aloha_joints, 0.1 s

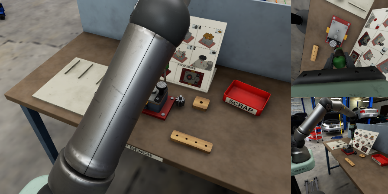R joints 22 41 41 77 -26 72 84, 636 31 243, 0 0 -100, 89 45 0, 33. Torso joints 588. Camera -47 -217 741, 64 31 -70, 43 -90 -1
[0.378, 0.709, 0.709, 1.348, -0.461, 1.249, 1.461, 0.30, 0.588]

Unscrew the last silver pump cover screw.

[0.439, 0.747, 0.820, 1.354, -0.543, 1.270, 1.005, 0.00, 0.588]
